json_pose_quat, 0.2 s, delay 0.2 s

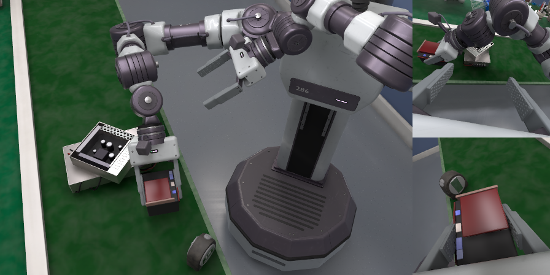R 551 -262 68, 59 44 -67, 60 -80 0, 71. L 315 -257 223, 45 -69 -57, -84 -54 0, 104. Camera 919 17 822, -59 -27 -76, -42 91 0
{"right": {"position": [0.551, -0.262, 0.068], "rotation": [0.129, -0.868, -0.286, -0.385], "gripper": 0.071}, "left": {"position": [0.315, -0.257, 0.223], "rotation": [0.220, 0.779, -0.424, 0.407], "gripper": 0.104}}

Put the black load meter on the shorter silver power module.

{"right": {"position": [0.536, -0.317, 0.134], "rotation": [0.101, -0.886, -0.226, -0.393], "gripper": 0.062}}
